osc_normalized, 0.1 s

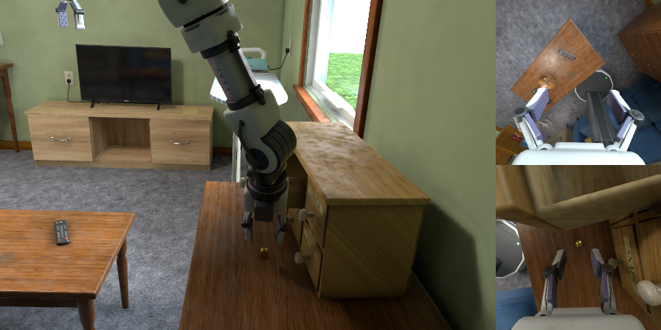R 507 -603 67, 29 23 -93, 60 -80 -1, 44. L 564 247 386, 0 0 -100, 0 -100 0, 96. Camera -24 -1044 467, 69 63 -36, 69 -72 4

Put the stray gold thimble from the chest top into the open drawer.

[0.000, 0.000, 0.000, 0.000, 0.000, 0.000, 0.08, 0.000, 0.000, 0.000, 0.000, 0.000, 0.000, -1.00]
